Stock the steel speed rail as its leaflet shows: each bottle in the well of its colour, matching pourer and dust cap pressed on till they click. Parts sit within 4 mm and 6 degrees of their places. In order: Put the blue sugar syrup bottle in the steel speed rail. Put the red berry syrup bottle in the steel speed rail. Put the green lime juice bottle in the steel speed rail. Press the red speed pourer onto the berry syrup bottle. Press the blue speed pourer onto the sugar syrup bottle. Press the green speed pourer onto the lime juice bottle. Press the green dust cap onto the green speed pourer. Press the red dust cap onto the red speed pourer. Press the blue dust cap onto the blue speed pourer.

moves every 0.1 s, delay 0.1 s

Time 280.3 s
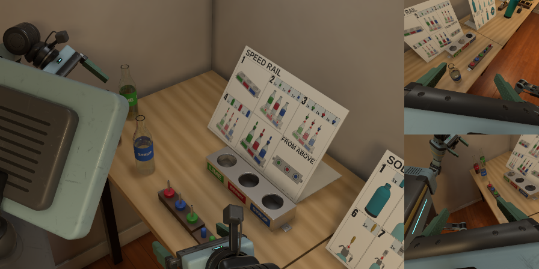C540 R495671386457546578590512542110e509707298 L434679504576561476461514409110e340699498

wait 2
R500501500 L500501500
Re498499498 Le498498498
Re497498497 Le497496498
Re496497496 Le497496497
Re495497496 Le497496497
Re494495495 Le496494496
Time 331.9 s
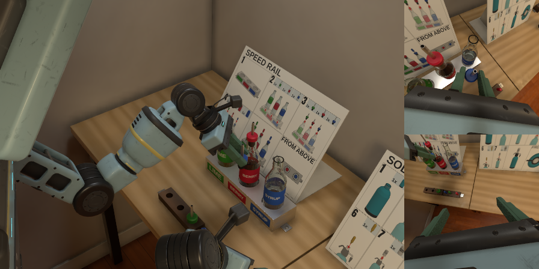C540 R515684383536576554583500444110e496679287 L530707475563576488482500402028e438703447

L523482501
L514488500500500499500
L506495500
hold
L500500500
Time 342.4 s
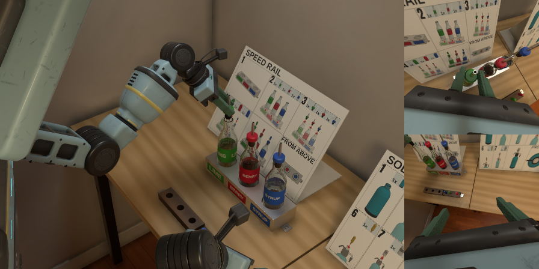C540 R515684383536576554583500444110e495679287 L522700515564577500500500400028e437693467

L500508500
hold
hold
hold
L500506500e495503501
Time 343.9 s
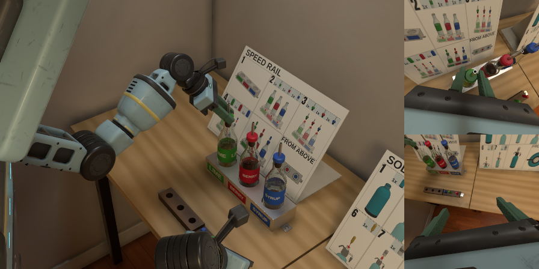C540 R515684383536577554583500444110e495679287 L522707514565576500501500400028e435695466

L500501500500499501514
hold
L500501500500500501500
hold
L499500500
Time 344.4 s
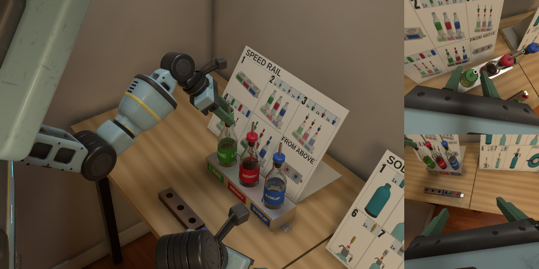C540 R515683383536576554583500444110e496679287 L522707514565576501501500400042e435695466

L493499500
L486499499
L477499496
L471501490500500500497
L477509478500503500500
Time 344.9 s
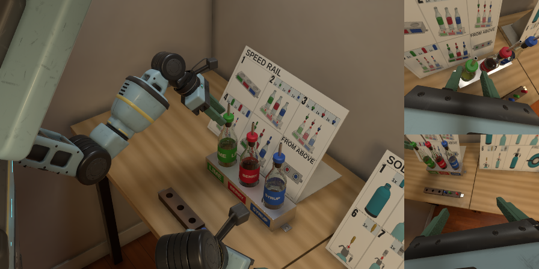C540 R515684384536576554583500444110e495679287 L515706513565576501501500400042e431698465

L487518465500505500500
L493524455500507501500
L495526452500508501500e481520474
L496527451500509500500e480518474
L495528450499509500497e481516472
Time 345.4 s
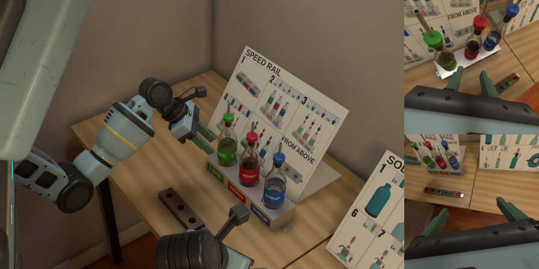C540 R515684383536576554583500444110e495679287 L508717492564577494490501400039e421709454

L496527450499509500500e482514472
L496527449500510500500
L495528450500511500500
L495527450500511500500
L496525453500510500500
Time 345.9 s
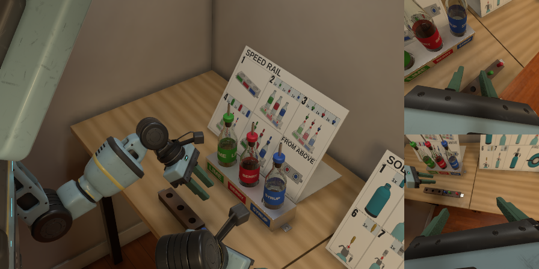C540 R515684383536576554583500444110e495679287 L505731464562576482472500404036e411717439

L496523458500509500497
L496517470499507500497
L498510482499505500497
L499505492
hold
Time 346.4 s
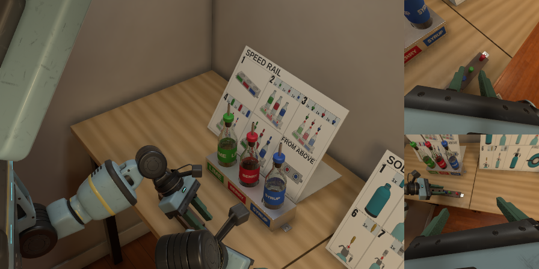C540 R515684383536576554583500444110e495679287 L504740447559576474460500409033e405719429

hold
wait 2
L502504499
L505508498500500500493
L508514497
L510518496
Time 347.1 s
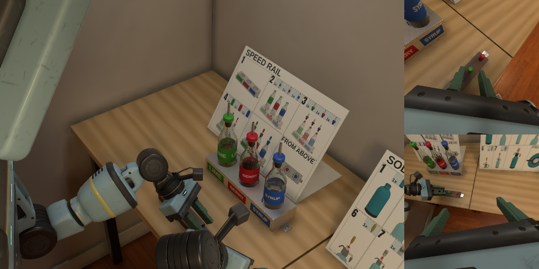C540 R515684383536576554583500444110e495679287 L505742447559576474459500409026e405719429

L509517496e503499501
L507513497
L505511498
L503509498
L502505499
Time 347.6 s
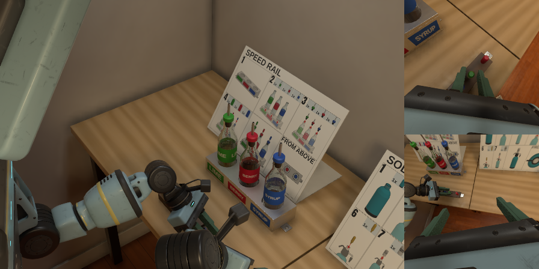C540 R515684384536576554583500444110e495679287 L509750445559576474459500409026e407719428

hold
hold
L499500500500500500474
hold
hold
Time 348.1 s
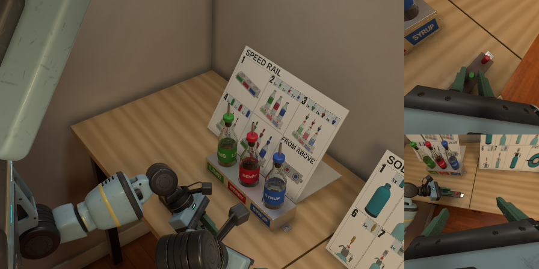C540 R515684383536576554583500444110e495679287 L509752445559576474459500409025e407719428

hold
hold
hold
L500494500
L500486501
L501476506500499500500
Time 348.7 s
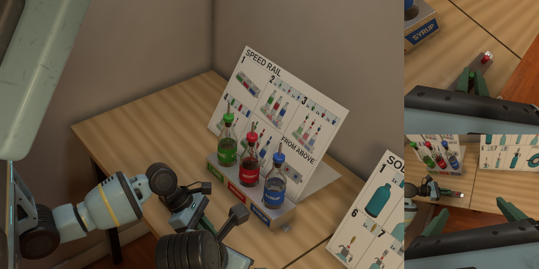C540 R515684383536576554583500444110e495679287 L509751445559576474459500409014e407719428

L501469513500498500500
L503466526500495500500
L504466537500492500500
L504466542500491500500
L504466544500491500500
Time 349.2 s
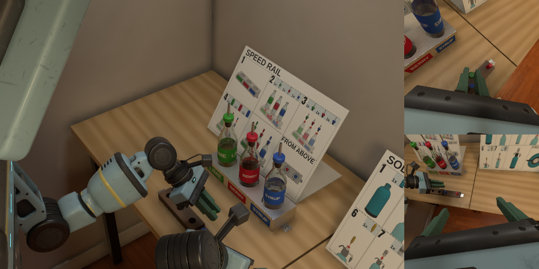C540 R515684383536576554583500444110e495679287 L510735455561576478466500406014e412717433

L504465544500492500500e518490527
L504466543500492500500e518488528
L504466543500492500500e519486527
L504465543500492500500e520484527
L504465543501492500500e520481528
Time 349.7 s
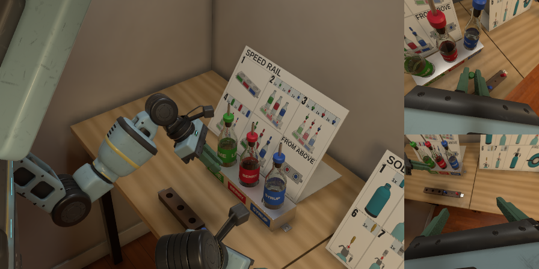C540 R515684383536576554583500444110e495679287 L513716479564576488481500402014e422711447

L504466543501492500500
L503465543500493500500
L503466543500494500500
L503468540500494500500
L503472535500494500500
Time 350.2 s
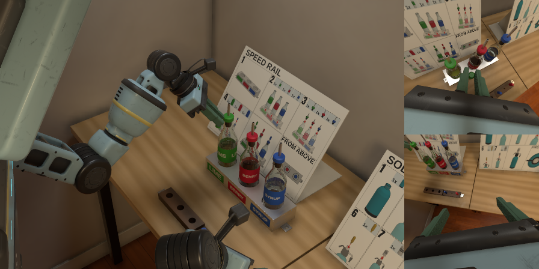C540 R515684383536576554583500444110e495679287 L515697503565576496495500400014e433699462

L502479525501496500500
L501487516501498500500
L500495507
L500498502
hold
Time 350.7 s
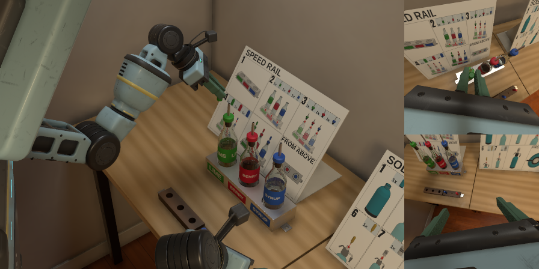C540 R515684383536576554583500444110e495679287 L516687515565576501501500400014e437691470

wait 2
L505500499
L510501499
L513501499
L513502499
L510504499
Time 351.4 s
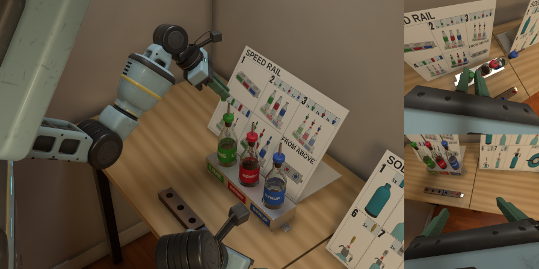C540 R515684383536576554583500444110e495679287 L519688515565576501501500400014e439689469

L505507500
L502510500
L500512500
L500508500
hold
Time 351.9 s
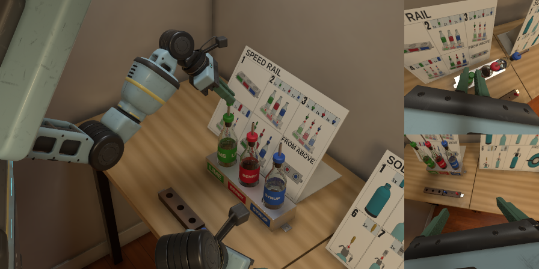C540 R515684383536576554583500444110e495679287 L522692514565576501501501400014e439690468

hold
L500505500
L500510500
L500512500
L500510500
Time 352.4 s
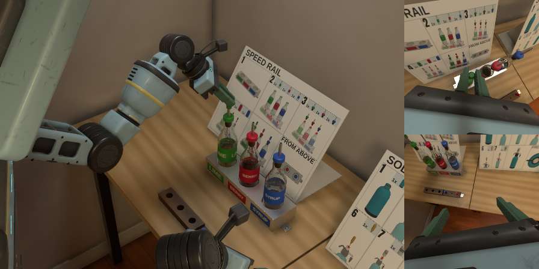C540 R515684383536576554583500444110e495679287 L522695514565576501501500400014e439691468

L500513500
L500516500e495505500
L500516500499500502500
hold
L501516500
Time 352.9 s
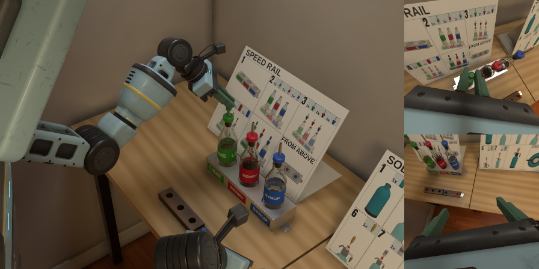C540 R515684383536576554583500444110e495679287 L522695514567574502501501400014e437692467

hold
L501515500
L501509500
L501503500
L501502500
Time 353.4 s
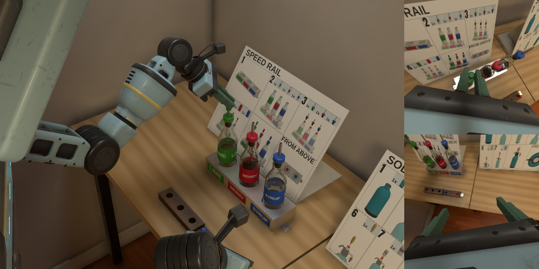C540 R515684383536576554583500444110e495679287 L522695514566575501501501400014e438692468

L500502500500500501514
L500502500500500501500
hold
hold
L499500500
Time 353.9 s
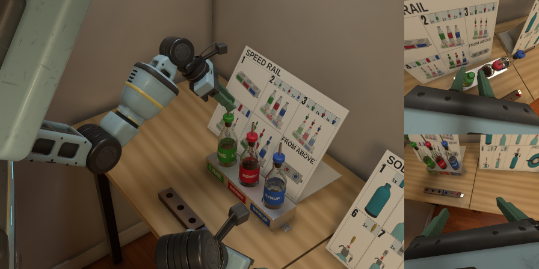C540 R515683383536576554583500444110e496679287 L522696514565576501501500400028e438691468

L494499500
L487499500
L479499497
L473501493
L479507483500502500500
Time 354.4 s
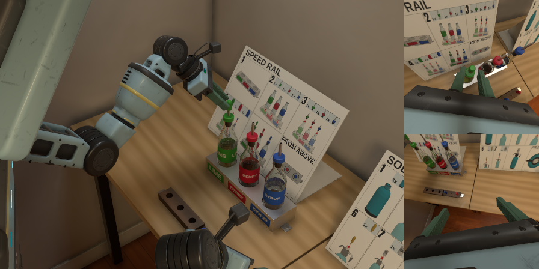C540 R515683383536576554583500444110e495679287 L517695514565576501501500400028e435694468

L488515474500504500503
L496522464500506500500
L500526457500507500500e486520477
L502528455499508501500
L501528455499508501500
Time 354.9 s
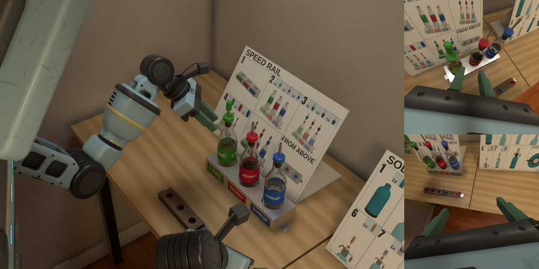C540 R515684383536576554583500444110e495679287 L510703498565576496493501400031e427705458

L501528455500508500500
L501528454500509500500
L501528455500510500500
L501528455500510500500
L501528455499510500500e485510480
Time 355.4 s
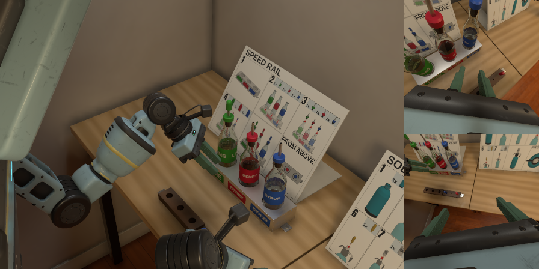C540 R515684383536576554583500444110e495679287 L511718473563576485477500403031e420713444

L501528455499510500503
L501528455500510500500
L501526455500510500500
L500525459500509500500
L500522464500508500500
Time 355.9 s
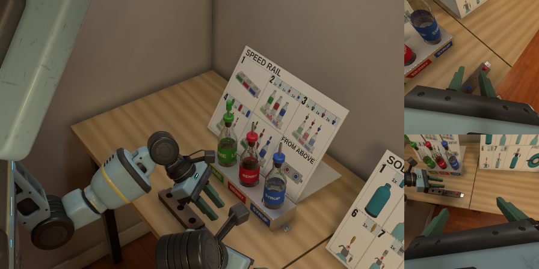C540 R515684383536576554583500444110e496679287 L511733449559576474459500409034e413717432

L500516474500506500500
L500510485500504500500
L500504494
hold
hold
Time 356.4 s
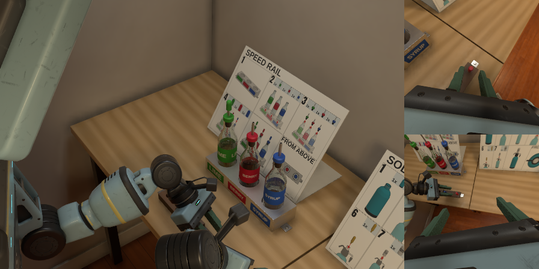C540 R515684383536576554583500444110e496679287 L511740436557576468451500413034e411718427

hold
L500501500
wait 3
L502503498500500500497
L504508497
L508514496500500500494
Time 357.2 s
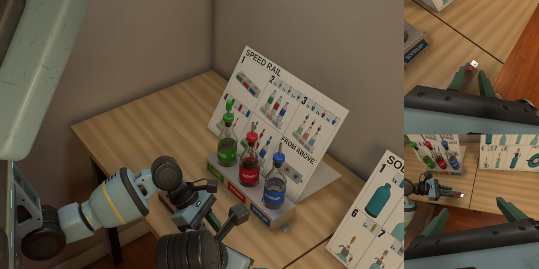C540 R515684383536576554583500444110e495679287 L512741436557576468451500413031e411718427

L510518495
L509517495
L507514497
L505511498
L503509498
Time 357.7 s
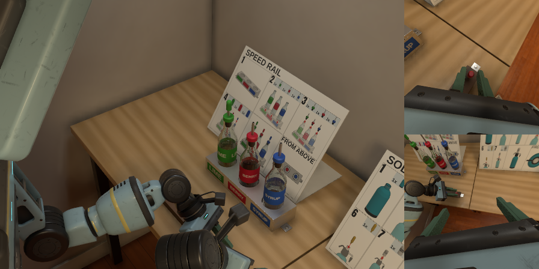C540 R515684383536576554583500444110e495679287 L516750434556576468450500413025e413717426

hold
L500501500
hold
L500500500500500500475
L500500500
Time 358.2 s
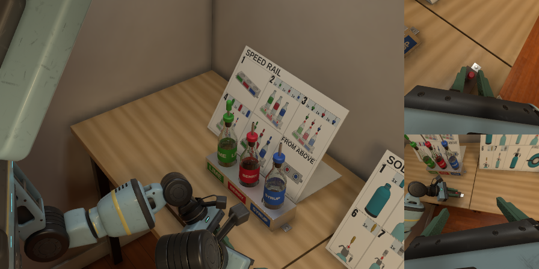C540 R515684383536576554583500444110e495679287 L517751433557576468451500413025e414717425

hold
hold
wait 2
L500495500e500500504
L500487501
L501477505
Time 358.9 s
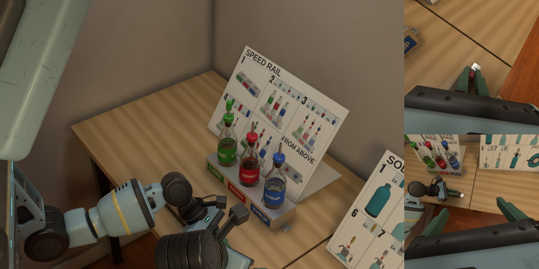C540 R515684383536576554583500444110e495679287 L517751433557576468451500413014e413717426

L502470510499499500500
L505466521499496500500
L507466532500493500500
L509466537500493500500
L509466539500493500500
